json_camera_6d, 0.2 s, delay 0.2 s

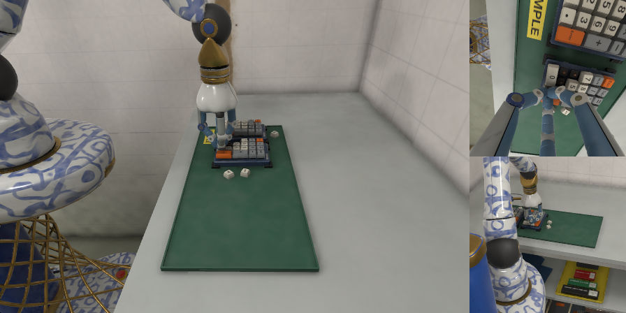R -35 -31 643, 3 85 53, 94 15 -29, 0, tips 0 -8 147, 7 3 146, -5 3 146. Base. Camera 372, -3 -84 -54
{"arm": {"position": [-0.035, -0.031, 0.643], "rotation": [0.327, -0.510, 0.795, 0.945, 0.149, -0.292], "gripper": 0.000, "thumb": [0.000, -0.008, 0.147], "index": [0.007, 0.003, 0.146], "middle": [-0.005, 0.003, 0.146]}, "base": [0.000, 0.000, 0.000]}

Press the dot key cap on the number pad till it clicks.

{"arm": {"position": [-0.030, -0.034, 0.636], "rotation": [0.355, -0.504, 0.787, 0.935, 0.167, -0.314], "gripper": 0.033, "thumb": [0.000, -0.026, 0.147], "index": [0.022, 0.013, 0.147], "middle": [-0.022, 0.013, 0.147]}, "base": [0.000, 0.000, 0.000]}
